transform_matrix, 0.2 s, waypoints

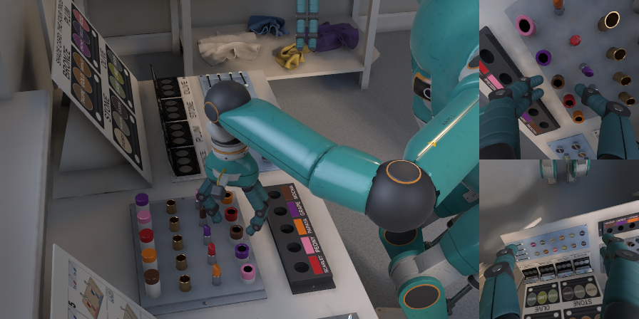R 385 -48 256, 0 0 -100, 0 100 0, 126, tips 0 -75 146, 12 74 147, -12 74 147. L 518 287 50, -4 1 -100, 94 -33 -5, 48, tips 0 33 145, 12 -32 147, -12 -32 147. Camera 518 1133 816, -1 -80 -60, -100 1 0
right matrix: -1.000 0.001 0.000 0.385 0.001 1.000 0.000 -0.048 0.000 0.000 -1.000 0.256; gripper: 0.126; thumb: 0.000 -0.075 0.146; index: 0.012 0.074 0.147; middle: -0.012 0.074 0.147
left matrix: 0.334 0.942 -0.044 0.518 0.943 -0.334 0.014 0.287 -0.002 -0.046 -0.999 0.050; gripper: 0.048; thumb: 0.000 0.033 0.145; index: 0.012 -0.032 0.147; middle: -0.012 -0.032 0.147

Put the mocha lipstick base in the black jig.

right matrix: -1.000 0.001 0.000 0.385 0.001 1.000 0.000 -0.049 0.000 0.000 -1.000 0.256
left matrix: 0.340 0.939 -0.046 0.517 0.940 -0.340 0.014 0.287 -0.003 -0.048 -0.999 0.032; gripper: 0.033; thumb: 0.000 0.025 0.145; index: 0.012 -0.024 0.147; middle: -0.012 -0.024 0.147
